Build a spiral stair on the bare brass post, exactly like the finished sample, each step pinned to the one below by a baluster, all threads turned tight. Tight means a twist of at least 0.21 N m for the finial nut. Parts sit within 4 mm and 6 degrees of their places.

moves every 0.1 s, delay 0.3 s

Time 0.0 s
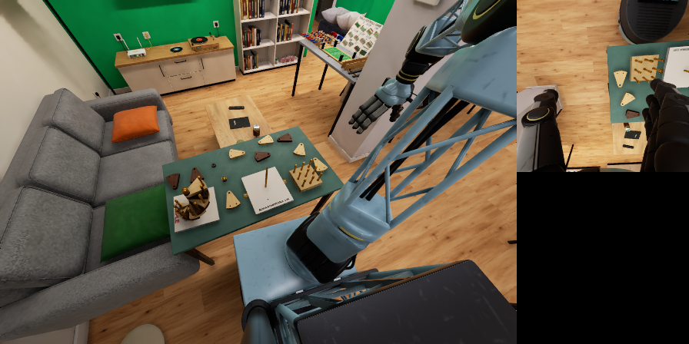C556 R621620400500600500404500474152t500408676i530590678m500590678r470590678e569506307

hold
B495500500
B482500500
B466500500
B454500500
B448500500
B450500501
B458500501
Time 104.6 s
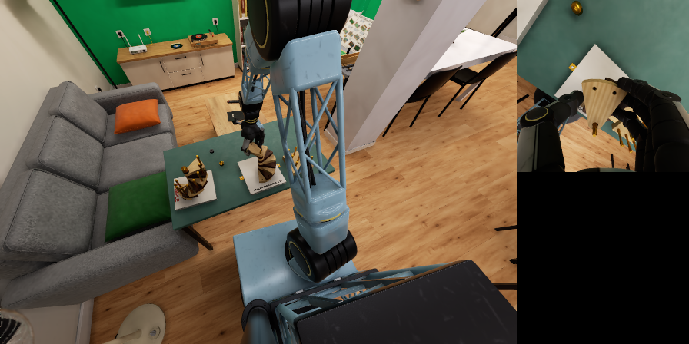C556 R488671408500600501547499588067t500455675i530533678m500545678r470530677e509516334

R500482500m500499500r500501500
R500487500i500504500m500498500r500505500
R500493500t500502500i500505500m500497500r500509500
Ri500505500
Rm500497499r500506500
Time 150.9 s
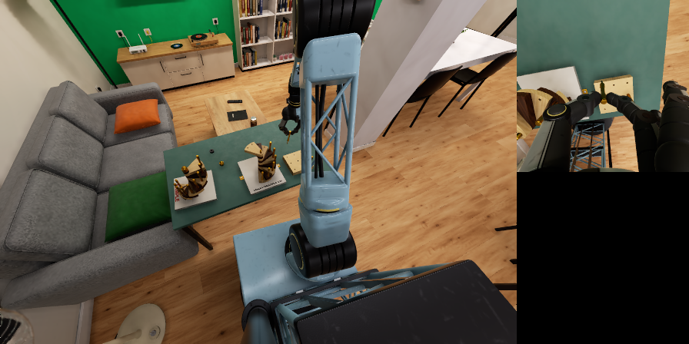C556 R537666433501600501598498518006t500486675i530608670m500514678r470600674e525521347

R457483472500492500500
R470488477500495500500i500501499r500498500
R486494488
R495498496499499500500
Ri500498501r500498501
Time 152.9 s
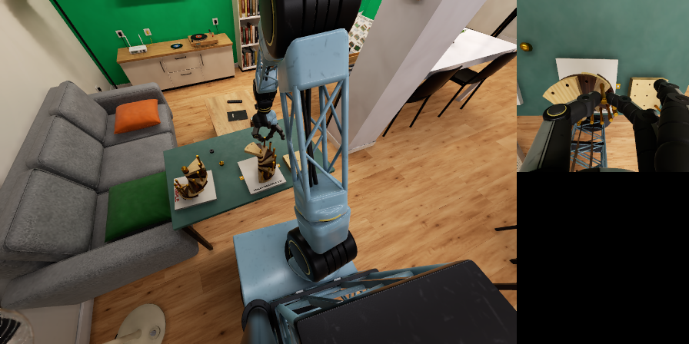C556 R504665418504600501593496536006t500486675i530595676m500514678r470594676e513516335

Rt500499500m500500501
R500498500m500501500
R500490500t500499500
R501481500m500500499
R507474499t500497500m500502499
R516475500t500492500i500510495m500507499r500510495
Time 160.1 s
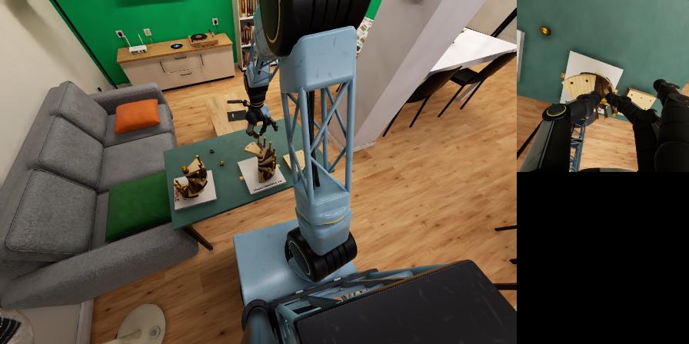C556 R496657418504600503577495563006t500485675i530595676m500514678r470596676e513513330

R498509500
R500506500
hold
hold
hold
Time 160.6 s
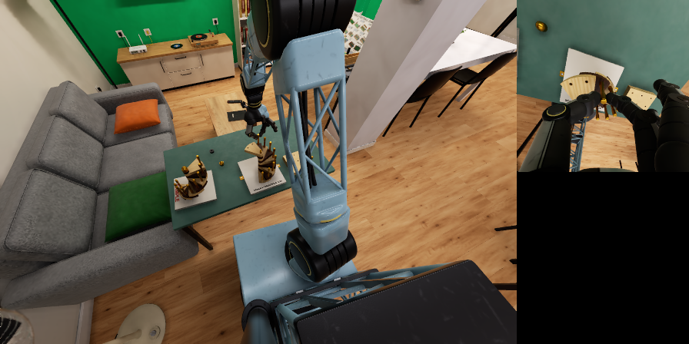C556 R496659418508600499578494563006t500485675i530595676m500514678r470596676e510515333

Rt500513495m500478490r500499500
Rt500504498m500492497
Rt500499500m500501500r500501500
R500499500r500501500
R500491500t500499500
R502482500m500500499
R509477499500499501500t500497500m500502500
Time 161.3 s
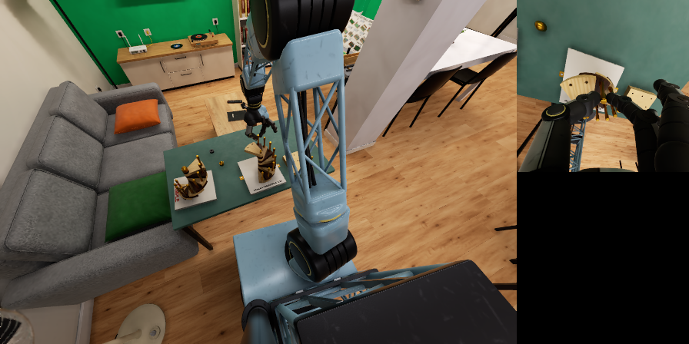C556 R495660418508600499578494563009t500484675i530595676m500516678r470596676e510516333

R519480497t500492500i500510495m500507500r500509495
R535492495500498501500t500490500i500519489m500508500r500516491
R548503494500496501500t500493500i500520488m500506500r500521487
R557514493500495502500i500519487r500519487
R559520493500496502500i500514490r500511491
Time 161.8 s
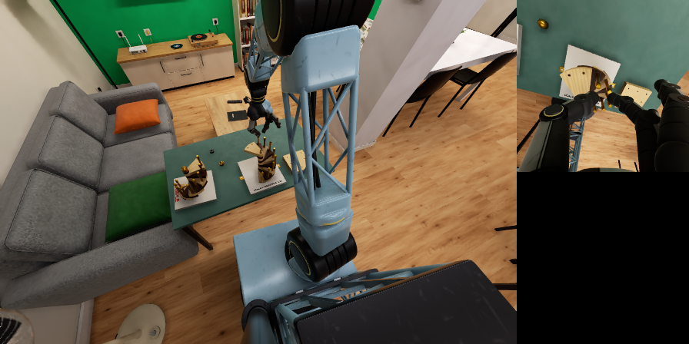C556 R501651417507600500577494564017t500479676i530599674m500520678r470600674e514512329

R558524492500496502500r500508493
R556526492500496501500i500505496e525504513
R556527492500496501500
R556528492500496501500r500502498
R555529492500496502500
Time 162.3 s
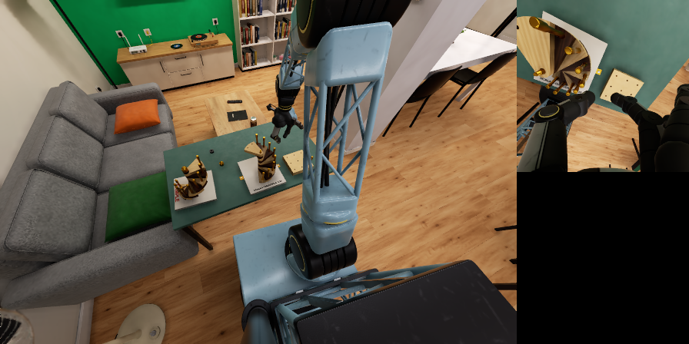C556 R529660414504600500572497570027t500474676i530623658m500524678r470622659e525511330

R554530493500496502500
R554530493500496501500
R550529493500497501500
R540523494500497501500
R529517495
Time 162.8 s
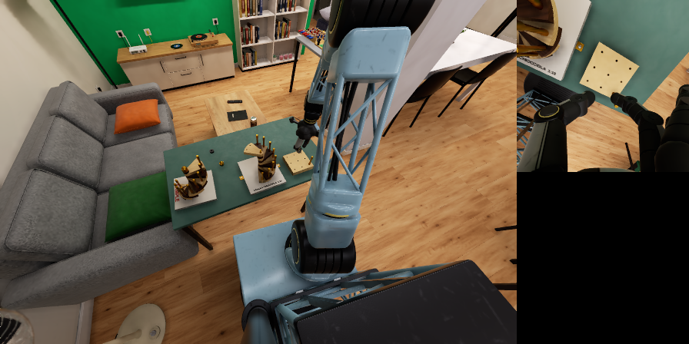C556 R558676410500600500566500575027t500474676i530624657m500524678r470624657e540515339

R514508498
R504503499
hold
hold
hold
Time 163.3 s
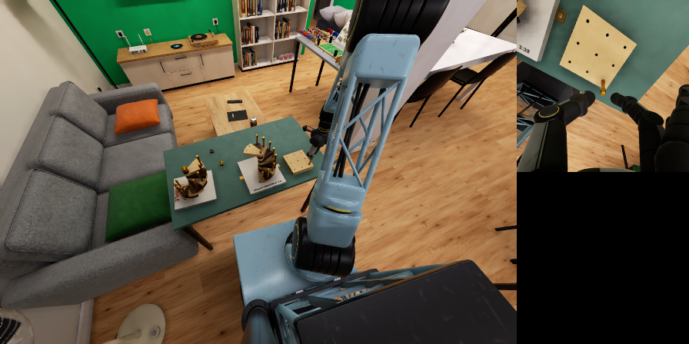C556 R573685408499600500563501577027t500474676i530624657m500524678r470625657e552521347

hold
hold
hold
hold
R500508500500499500500
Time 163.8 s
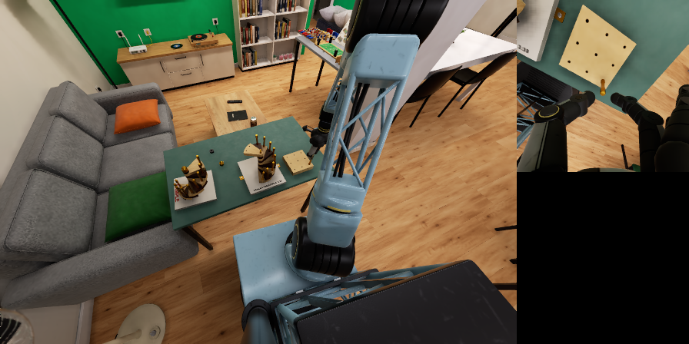C556 R573685408499600500563501577027t500474676i530624657m500524678r470625657e551521347

R500515500t500503500m500496500
R500518500t500504500m500495500
R499514500
Rt500504500m500495500
R500502500t500504500m500495500
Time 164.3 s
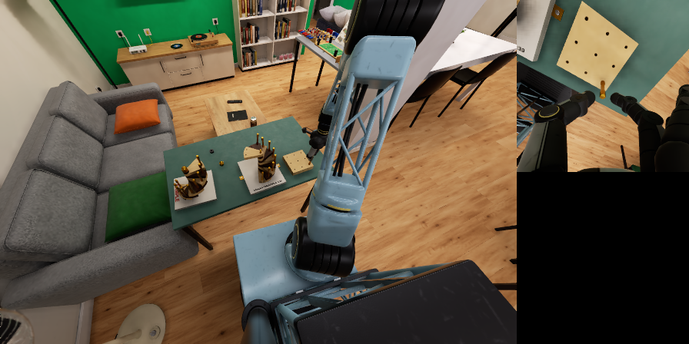C556 R573689408499600500563501578024t500475676i530624657m500523678r470625657e552522349

Rt500504500m500495500
Rt500504500m500495500
Rt500504500m500495500
Rt500504500m500499500
Rt500505498i500498502m500490496r500498502
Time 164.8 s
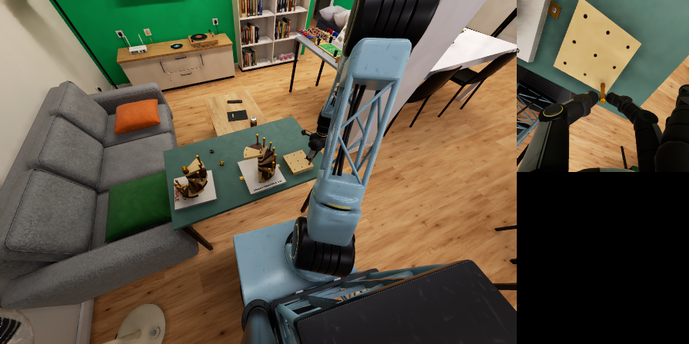C556 R573691408499600500563501578012t500481675i530624657m500515678r470625657e553524351

R500498500t500512495i500494505m500480490r500494505
R500489500t500517492i500493506m500471485r500493506
R499477500i500493506r500492506
R496465499t500517492i500492506m500472486r500492506
R490458497500499500500i500492506r500492506
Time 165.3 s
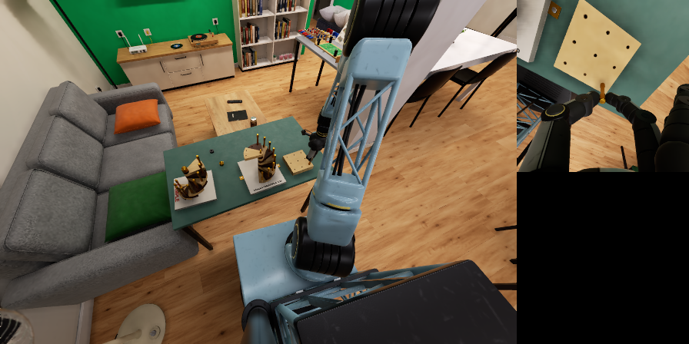C556 R573691408499600500563501578007t500483675i530621660m500513678r470621660e553524351

R478453494500498500500i500492506r500492505
R465452491500496499500i500492505r500492505
R455454491500495499500r500492505
R449459491500495500500i500497502r500492505
R445464493500494500500i500496502r500492505
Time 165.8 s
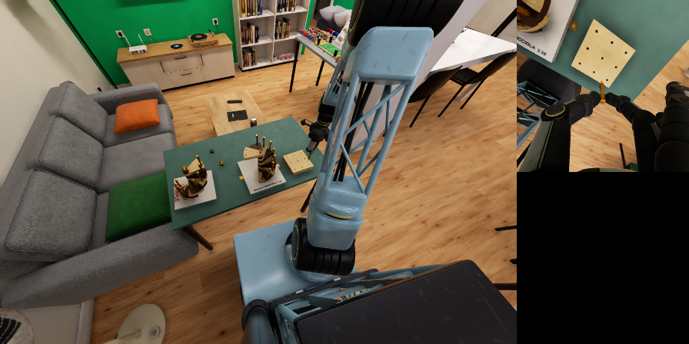C556 R567671406500600500561500579006t500484675i530611668m500513677r470610668e547515338

R442467496500494500500i500496502r500491504
R440470499499494500500i500497501r500494503
R440473502499494500500i500497501r500496502
R439477506500493500500i500496502r500498501
R438479510501493500500i500495503
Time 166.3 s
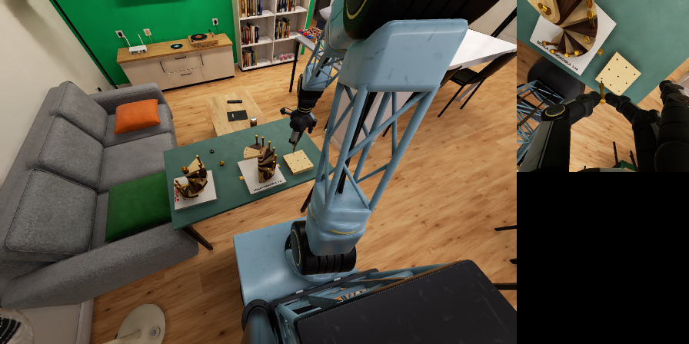C556 R540651403501600502553498585006t500484675i530602673m500513677r470598675e537505317

R437483514500493500500i500495502
R439487517500494501500
R441495520500494501500
R446502520501494501500i500499500
R461510517501496500500
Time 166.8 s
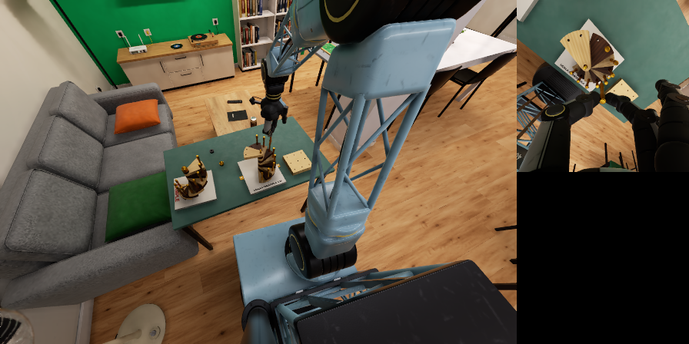C556 R508640407502600502542497591006t500484675i530596676m500513677r470594676e529504313

R478515510501498500500
R492511504
R498504501
hold
R501500500500500501500
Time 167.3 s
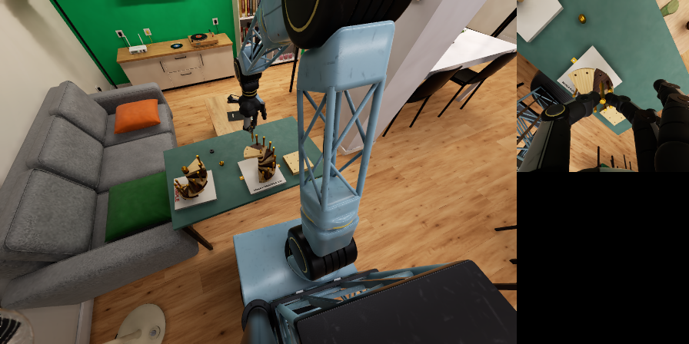C556 R488644414502600503536497593006t500484675i530595676m500513677r470594676e521509323

R501500500
hold
hold
hold
hold
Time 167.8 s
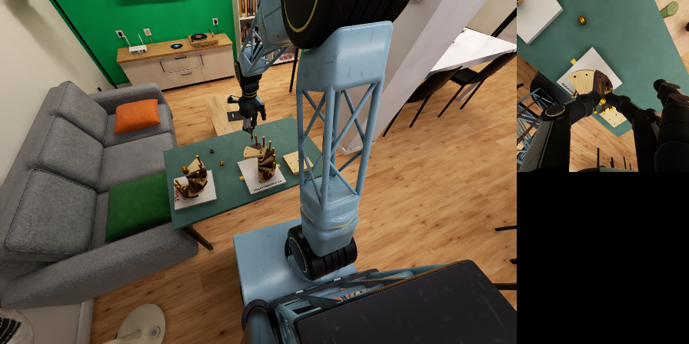C556 R488644415501600503536497593006t500484675i530595676m500513677r470594676e521509324

hold
hold
hold
hold
hold
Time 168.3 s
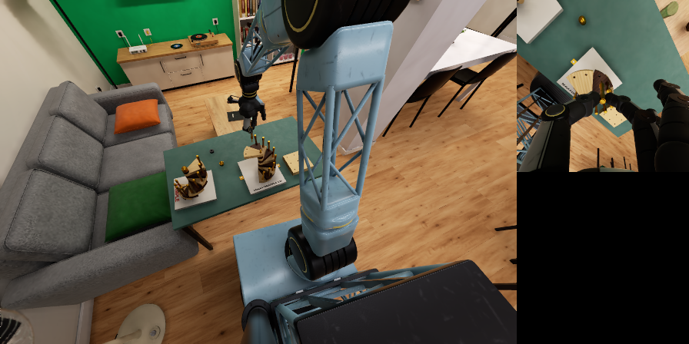C556 R488644415501600503536497593006t500484675i530595676m500513677r470594676e521509324

hold
hold
hold
hold
hold
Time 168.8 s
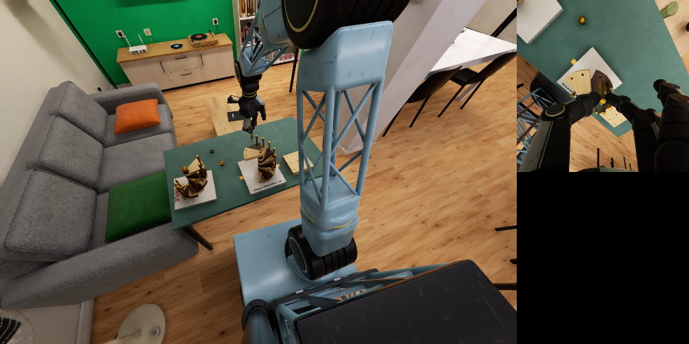C556 R488644415501600503536497593006t500484675i530595676m500513677r470594676e521509324

hold
hold
hold
hold
hold
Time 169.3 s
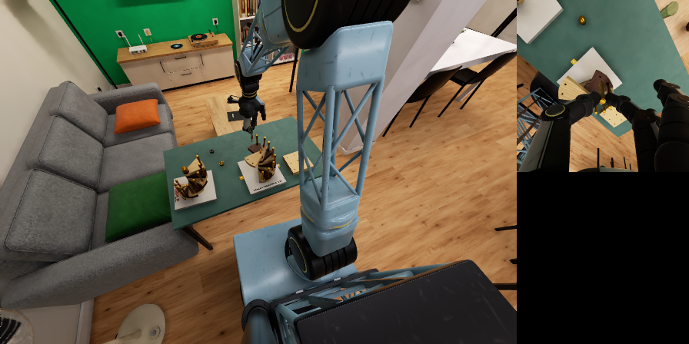C556 R488644415501600503536497593006t500484675i530595676m500513677r470594676e521509324

R499501499
R497505497
R494510495
R495512496501499500500
R498512499
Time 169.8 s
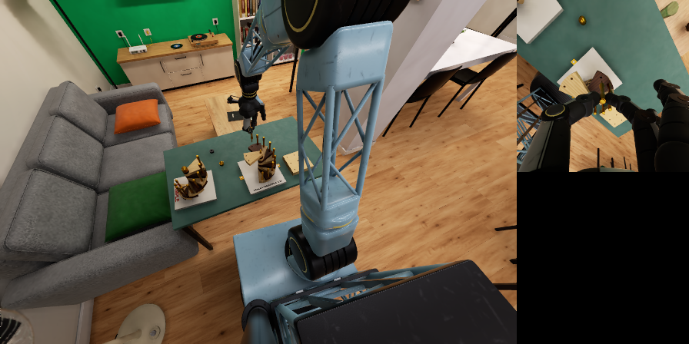C556 R487644414501600503536497593006t500484675i530595676m500513677r470594676e521509324

R501511500
R501511501
R503508502
R505504503
R506501505
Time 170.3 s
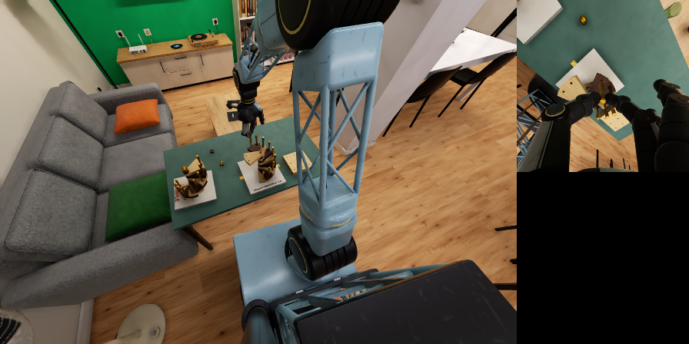C556 R486650413501600504535496594006t500484675i530595676m500513677r470594676e519510326

R505500504
R503499503
hold
hold
hold
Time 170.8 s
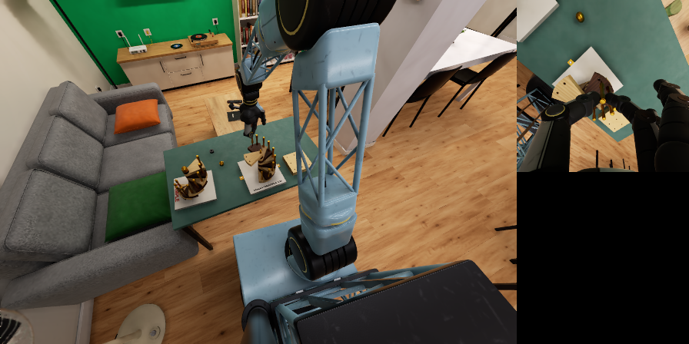C556 R488652415501600504535496594006t500484675i530595676m500513677r470594676e520511328

hold
hold
hold
hold
hold
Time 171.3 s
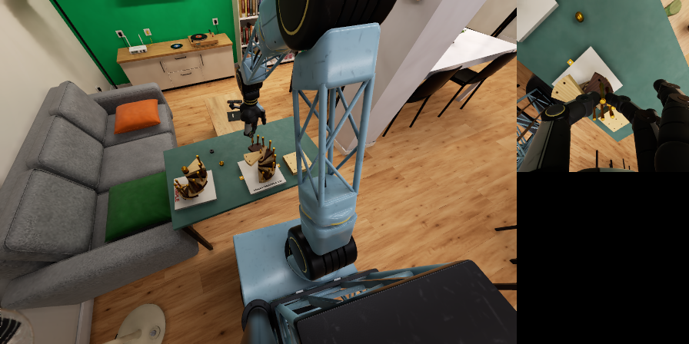C556 R488652415501600504535496593006t500484675i530595676m500513677r470594676e520511328

hold
hold
hold
hold
hold
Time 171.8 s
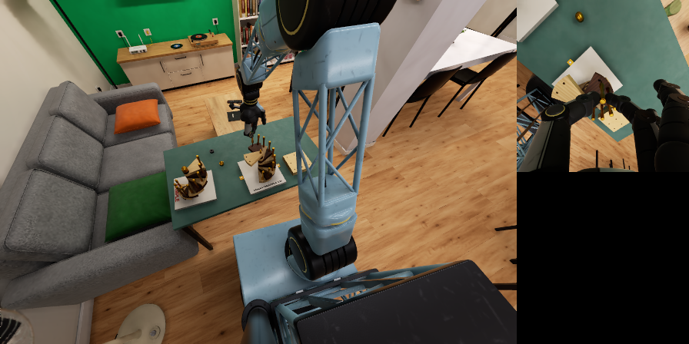C556 R488652415501600504535496593006t500484675i530595676m500513677r470594676e520511328

R504500502
R509500504
R511500505
R509499504
R502500501
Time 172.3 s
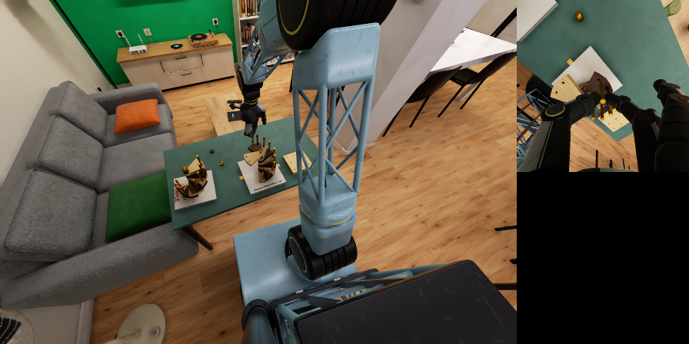C556 R489652416501600504535496594006t500484675i530595676m500513677r470594676e520511328

R496500498
R493500497
R494500497
R495500497
R494500496
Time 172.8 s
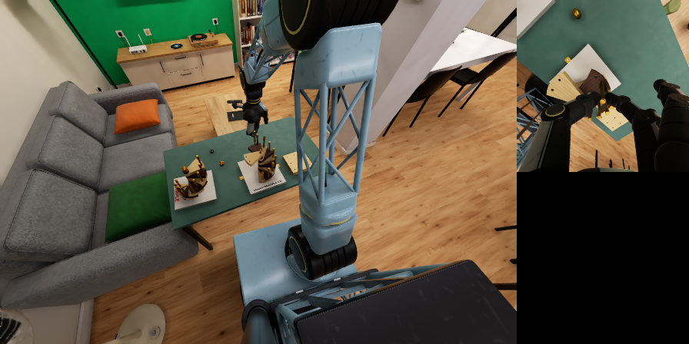C556 R491652416501600504535496593006t500484675i530595676m500513677r470594676e521511329

R494499496
R494500497
R496500498
hold
hold
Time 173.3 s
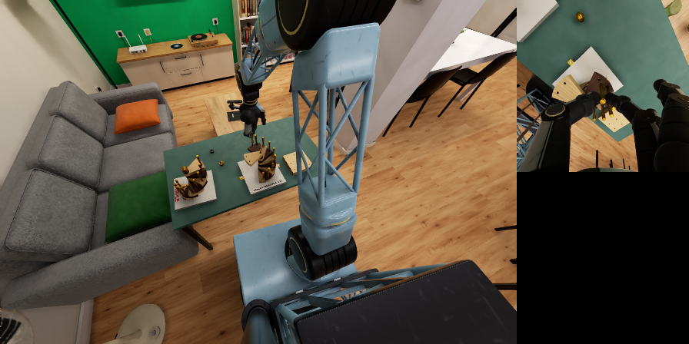C556 R488652415501600504535496593006t500484675i530595676m500513677r470594676e520511328

hold
hold
hold
hold
hold
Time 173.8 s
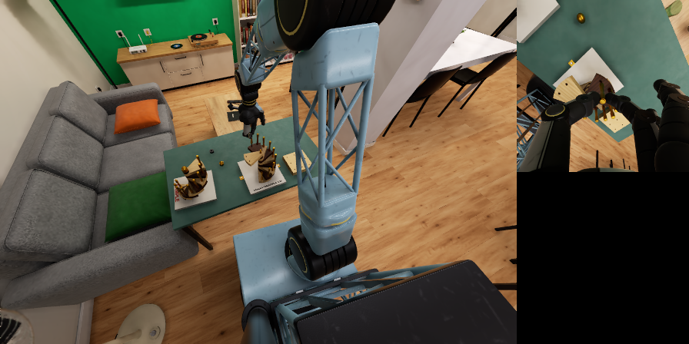C556 R487652414501600504535496593006t500484675i530595676m500513677r470594676e519511328

hold
hold
hold
hold
hold
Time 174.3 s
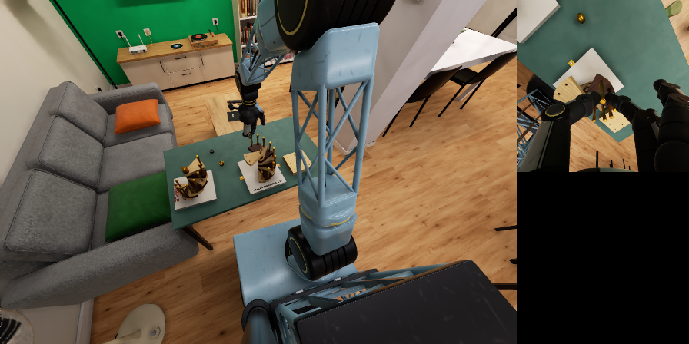C556 R487652414501600504535496593006t500484675i530595676m500513677r470594676e519511328

hold
hold
hold
hold
R504499502
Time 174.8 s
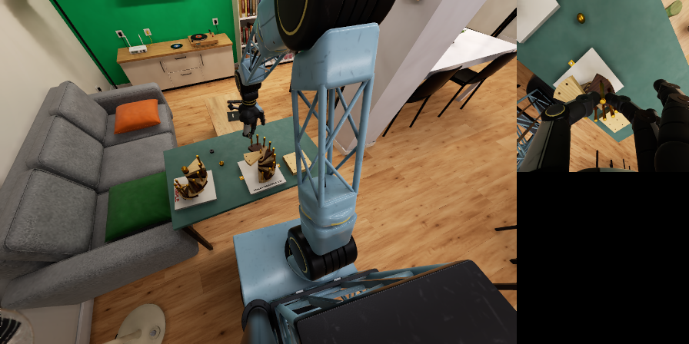C556 R487652414501600504535496593006t500484675i530595676m500513677r470594676e519511328

R508499504
R511500505
R510500505
R508499504
R505499503
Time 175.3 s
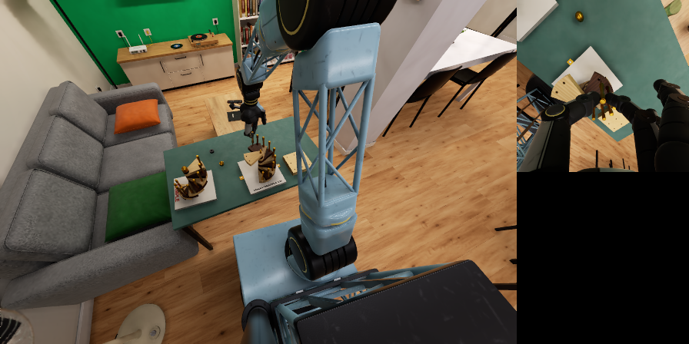C556 R489652415501600504535496594006t500484675i530595676m500513677r470594676e520511328

R500499500
R496500498
R494500497
R494500497
R494500497
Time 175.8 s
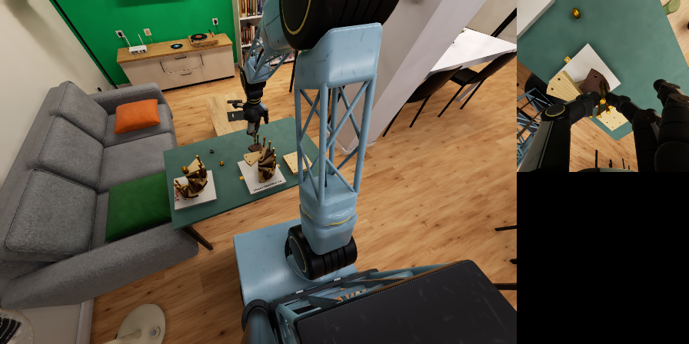C556 R491652417501600504535496594006t500484675i530595676m500513677r470594676e521511329

R494500496
R494500496
R495499497
R497499498
hold
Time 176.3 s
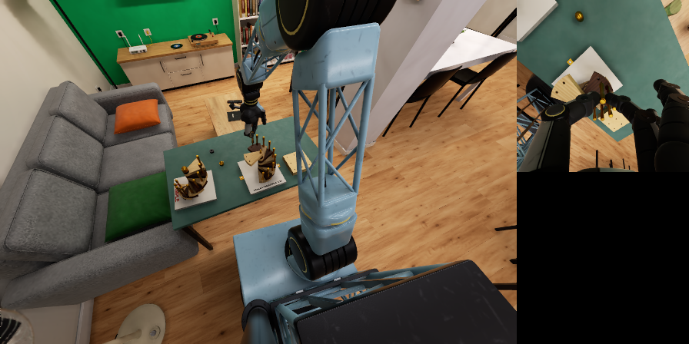C556 R488652415501600504535496593006t500484675i530595676m500513677r470594676e520511328

R500500500
hold
hold
hold
hold
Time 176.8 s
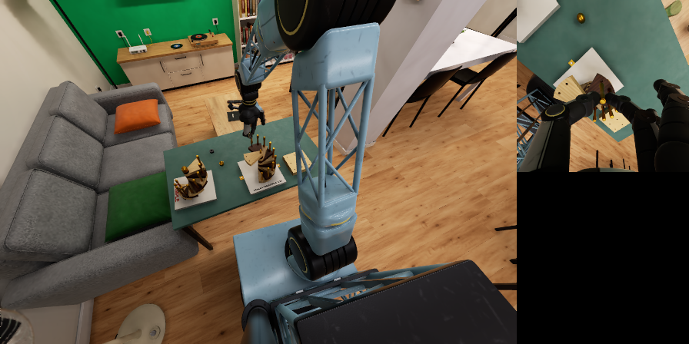C556 R487652414501600504535496593006t500484675i530595676m500513677r470594676e519511328

hold
hold
hold
hold
hold
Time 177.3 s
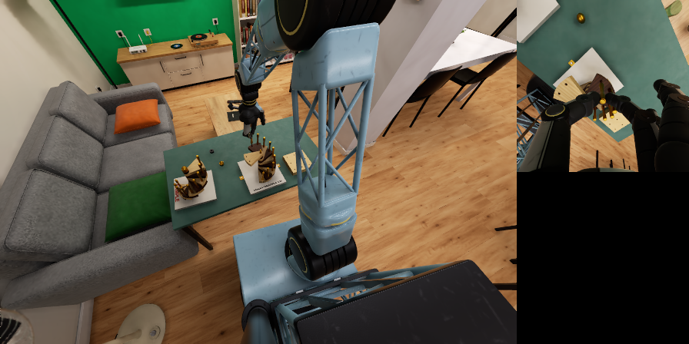C556 R487652414501600504535496593006t500484675i530595676m500513677r470594676e519511328

hold
hold
hold
hold
R504500502
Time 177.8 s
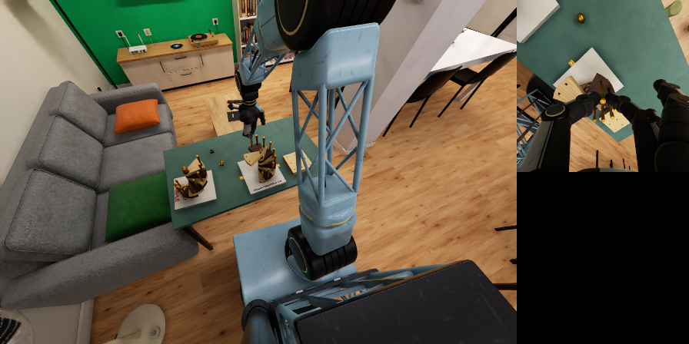C556 R487652414501600504535496593006t500484675i530595676m500513677r470594676e519511328

R508500504
R510500505
R509500505
R507499504
R505499503
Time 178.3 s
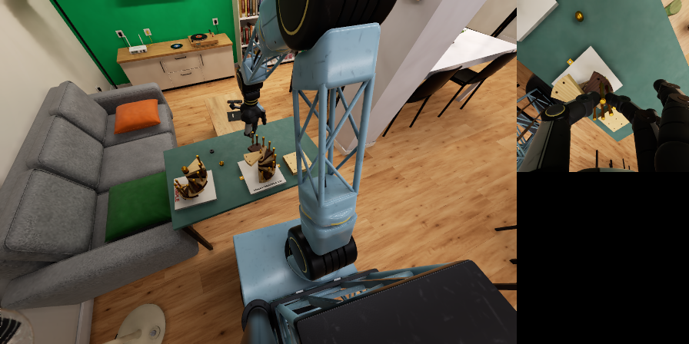C556 R489652415501600504535496594006t500484675i530595676m500513677r470594676e520511328

R501499500
R496500498
R494500497
R494500497
R495500497
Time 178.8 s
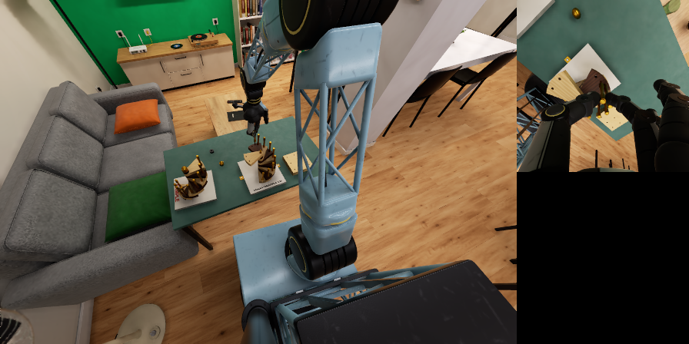C556 R491652417501600504535496593006t500484675i530595676m500513678r470594676e521511329

R495500497
R494500497
R494500497
hold
R499499499
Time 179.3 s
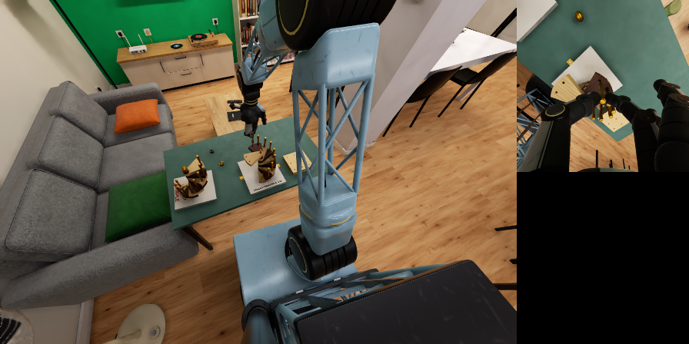C556 R488652415501600504535496593006t500484675i530595676m500513678r470594676e520511328

hold
hold
hold
R500500500
hold
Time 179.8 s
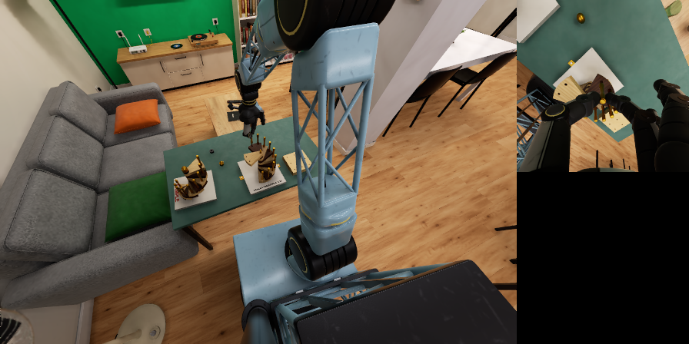C556 R487652414501600504535496593006t500484675i530595676m500513678r470594676e519511328

hold
hold
hold
hold
hold
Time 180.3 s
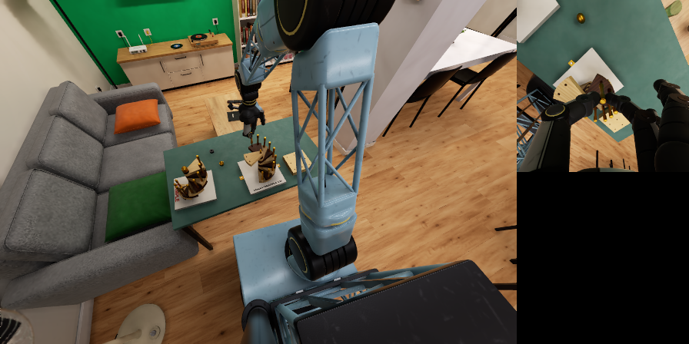C556 R487652414501600504535496593006t500484675i530595676m500513678r470594676e519511328

hold
hold
hold
R504500502
R508500504
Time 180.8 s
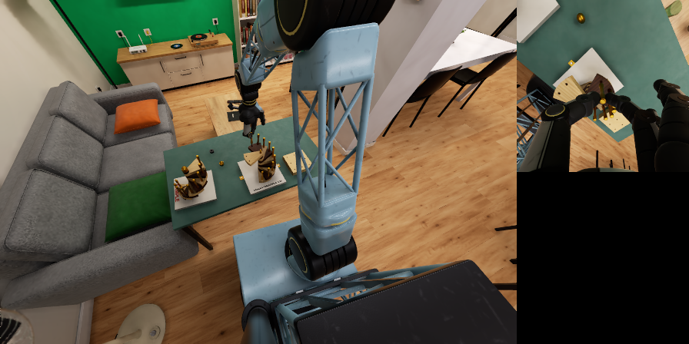C556 R487652414501600504535496593006t500484675i530595676m500513678r470594676e519511328

R511500505501500500500
R510499505
R507499503e506500501
R505499503
R501500500
